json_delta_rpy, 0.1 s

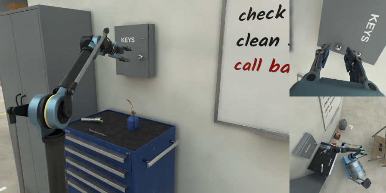R 578 659 504, 62 74 -25, 16 20 97, 55. Camera 483 -720 577, 14 96 -25, 99 -15 -1

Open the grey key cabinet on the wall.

{"arm": {"position": {"x": 7.9, "y": 9.1, "z": -3.4}, "rotation": {"roll": 1.1, "pitch": -1.1, "yaw": 0.0}}}
